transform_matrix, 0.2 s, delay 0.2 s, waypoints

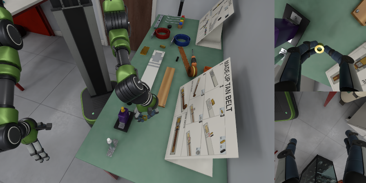R 635 -245 906, 0 0 -100, 100 0 0, 126, tips 0 -75 146, 12 74 147, -12 74 147. L 681 202 922, -1 -4 -100, 14 99 -4, 14, tips 0 16 144, 12 -15 146, -12 -16 146. Base. Camera 957 72 1507, -58 20 -79, 33 94 -1
right matrix: 0.000 1.000 -0.002 0.635 1.000 0.000 0.000 -0.245 0.000 -0.002 -1.000 0.906; gripper: 0.126; thumb: 0.000 -0.075 0.146; index: 0.012 0.074 0.147; middle: -0.012 0.074 0.147
left matrix: -0.991 0.136 -0.010 0.681 0.136 0.990 -0.039 0.202 0.004 -0.040 -0.999 0.922; gripper: 0.014; thumb: 0.000 0.016 0.144; index: 0.012 -0.015 0.146; middle: -0.012 -0.016 0.146
base: 0.000 0.000 0.000

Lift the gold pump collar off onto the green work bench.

right matrix: 0.000 1.000 -0.001 0.635 1.000 0.000 0.000 -0.246 0.000 -0.001 -1.000 0.906
left matrix: -0.988 0.153 -0.002 0.681 0.153 0.987 -0.038 0.203 -0.004 -0.038 -0.999 0.881; gripper: 0.001; thumb: 0.000 0.000 0.137; index: 0.012 -0.003 0.141; middle: -0.012 -0.004 0.141
base: 0.000 0.001 -0.001
